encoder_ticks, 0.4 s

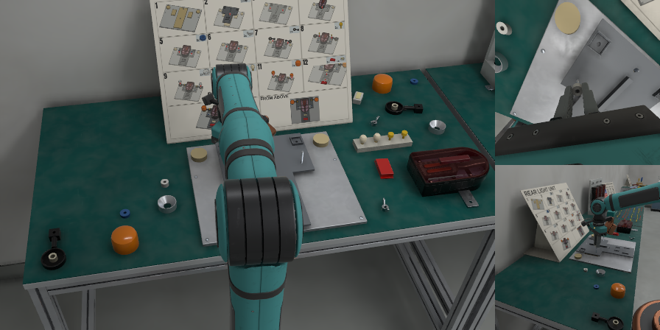R joints 8 -6 114 0 71 128, 578 -71 77, 0 0 -100, 70 -71 0, 18. Base. Camera -460 141 1035, 71 -17 -68, -23 -97 1
2137,1984,3350,2047,2858,3501,18,0,0,2048

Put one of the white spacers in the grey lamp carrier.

2137,1995,3386,2047,2811,3501,15,0,0,2048
